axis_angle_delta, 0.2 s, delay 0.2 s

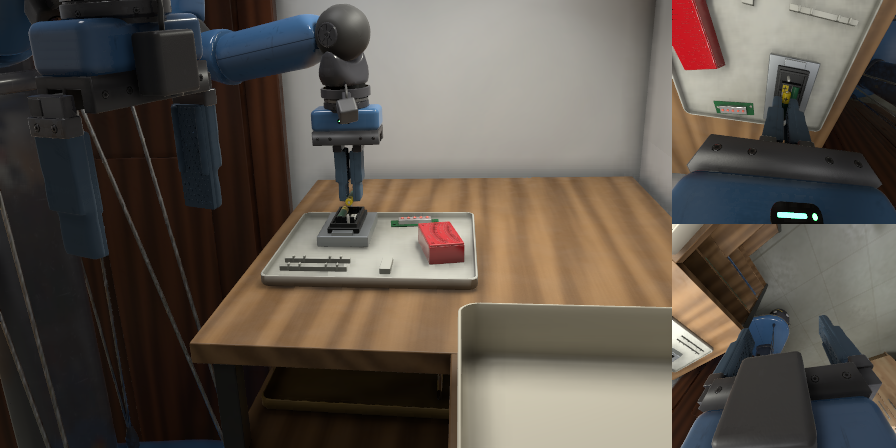R 551 -321 209, 0 0 -100, 0 -100 0, 94. L 415 185 72, 0 0 -100, -94 -34 0, 9. Base. Camera 873 -609 331, -50 81 -32, 86 51 -6

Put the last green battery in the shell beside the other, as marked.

right position: 0.0 0.0 0.0
left position: 0.0 0.0 -0.2; rotation: 0.87 0.49 0.10 0.1; gripper: 0.6
base: 0.0 0.0 0.0
